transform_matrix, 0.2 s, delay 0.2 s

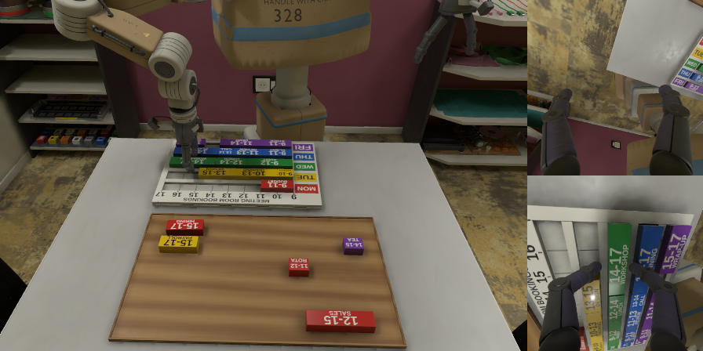R 214 -363 38, -15 6 -99, -92 36 16, 40, tips 0 -28 146, 0 29 146. L 339 240 292, 0 0 -100, 0 -100 0, 126, tips 0 75 146, 0 -74 147. Base. Camera 1062 -472 661, -73 26 -63, 33 94 0
right matrix: -0.365 -0.919 -0.148 0.214 -0.931 0.360 0.060 -0.363 -0.002 0.159 -0.987 0.038; gripper: 0.040; thumb: 0.000 -0.028 0.146; index: 0.000 0.029 0.146
left matrix: 1.000 0.000 -0.003 0.339 0.000 -1.000 0.001 0.240 -0.003 -0.001 -1.000 0.292; gripper: 0.126; thumb: 0.000 0.075 0.146; index: 0.000 -0.074 0.147
base: 0.000 0.000 0.000

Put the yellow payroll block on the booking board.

right matrix: -0.365 -0.922 -0.130 0.238 -0.931 0.360 0.056 -0.371 -0.004 0.142 -0.990 0.059; gripper: 0.038; thumb: 0.000 -0.027 0.146; index: 0.000 0.028 0.147
left matrix: 1.000 0.000 -0.003 0.339 0.000 -1.000 0.001 0.241 -0.003 -0.001 -1.000 0.292
base: 0.000 0.000 -0.001
